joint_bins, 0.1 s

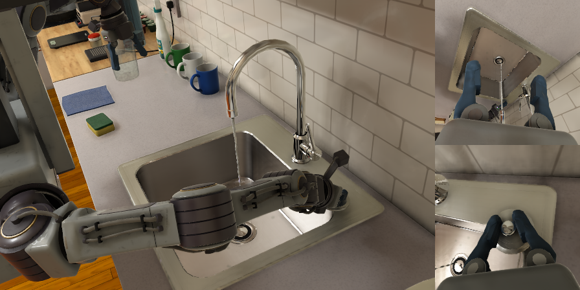R joints 102 32 51 69 12 0 116, 631 -198 960, 74 30 -60, 38 -92 0, 15. L joints 165 -13 -51 97 -77 -60 131, 340 294 1206, 13 -9 -99, 96 27 10, 72. Torso joints 486. Base. Camera 143 -767 1599, 30 78 -55, 90 -43 -12

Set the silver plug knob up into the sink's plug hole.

129 129 129 146 130 145 132 0 128 128 128 128 128 128 128 255 128 128 128 128
